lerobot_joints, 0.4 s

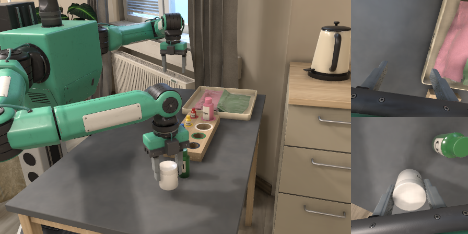R joints 82 55 -81 97 -95 92 -92, 607 -338 870, 0 -1 -100, 72 69 0, 52. L joints 85 70 -70 131 98 -102 -29, 417 313 965, 0 0 -100, 100 0 0, 79. Torso joints 538. Base. Camera 863 -1016 1355, -29 87 -41, 95 31 -4
{"right_j1.pos": 81.6, "right_j2.pos": 55.2, "right_j3.pos": -81.2, "right_j4.pos": 97.3, "right_j5.pos": -95.0, "right_j6.pos": 92.4, "right_j7.pos": -92.1, "right_grip.pos": 47, "left_j1.pos": 84.8, "left_j2.pos": 70.3, "left_j3.pos": -70.0, "left_j4.pos": 131.0, "left_j5.pos": 98.5, "left_j6.pos": -102.2, "left_j7.pos": -28.8, "left_grip.pos": 72, "t1.pos": 538.4, "forward.pos": 0.0, "left.pos": 0.0, "turn_left.pos": 0.0}

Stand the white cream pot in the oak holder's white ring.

{"right_j1.pos": 85.7, "right_j2.pos": 53.8, "right_j3.pos": -78.9, "right_j4.pos": 98.7, "right_j5.pos": -91.9, "right_j6.pos": 97.8, "right_j7.pos": -89.2, "right_grip.pos": 42, "left_j1.pos": 84.8, "left_j2.pos": 70.3, "left_j3.pos": -70.0, "left_j4.pos": 131.0, "left_j5.pos": 98.5, "left_j6.pos": -102.2, "left_j7.pos": -28.8, "left_grip.pos": 72, "t1.pos": 538.4, "forward.pos": -0.1, "left.pos": 0.1, "turn_left.pos": 0.0}
